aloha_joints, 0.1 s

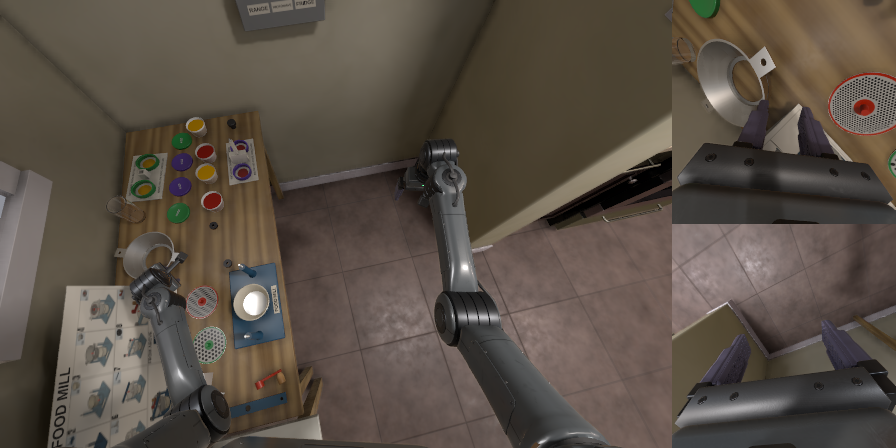R joints 32 -1 -1 63 -5 -95 7, 608 -220 270, 0 0 -100, 0 100 0, 94. L joints -3 -2 40 82 10 -53 87, 355 558 116, 25 35 -90, -64 -63 -43, 40. Torso joints 729. Base. Camera 216 2 1013, 36 2 -93, 4 -100 0
[-0.059, -0.038, 0.691, 1.433, 0.170, -0.920, 1.518, 0.43, 0.559, -0.023, -0.022, 1.100, -0.084, -1.658, 0.115, 1.00, 0.729, 0.000, 0.000, 0.000]

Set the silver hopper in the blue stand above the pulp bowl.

[0.023, -0.003, 0.781, 1.339, 0.127, -0.892, 1.578, 0.43, 0.559, -0.022, -0.022, 1.098, -0.085, -1.658, 0.114, 1.00, 0.729, 0.000, 0.000, 0.000]
